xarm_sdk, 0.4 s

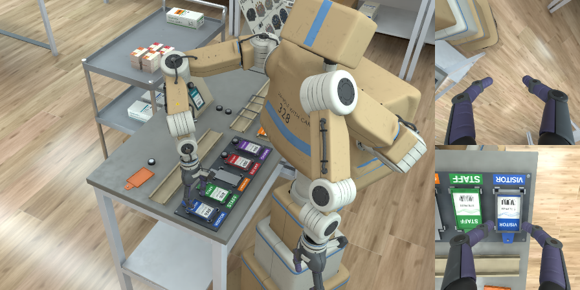R 354 -167 64, -6 14 -99, 88 47 1, 49, tips 0 -32 147, 0 33 147. L 324 333 225, 0 0 -100, 22 98 0, 53, tips 0 35 146, 0 -35 147. Base. Camera 822 740 1204, -39 -64 -66, -85 52 0
right.set_servo_cartesian([353.7, -166.9, 63.5, 179.2, -8.6, 118.1])
right.set_gripper_position(330)
right.move_thumb(0.0, -32.3, 146.6)
right.move_index(0.0, 33.3, 146.7)
left.set_servo_cartesian([324.4, 333.4, 225.5, -180.0, 0.1, 167.5])
left.set_gripper_position(360)
left.move_thumb(0.0, 35.3, 145.9)
left.move_index(0.0, -34.6, 146.7)
base.move(0.0, 0.0, 0.0)

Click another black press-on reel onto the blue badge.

right.set_servo_cartesian([363.5, -266.7, 69.2, 179.5, -6.1, 105.7])
right.set_gripper_position(257)
right.move_thumb(0.0, -29.1, 146.3)
right.move_index(0.0, 29.3, 146.8)
left.set_servo_cartesian([324.2, 332.6, 225.8, -180.0, 0.1, 167.5])
left.set_gripper_position(359)
left.move_thumb(0.0, 35.3, 146.0)
left.move_index(0.0, -35.3, 146.8)
base.move(0.1, 0.2, 0.0)
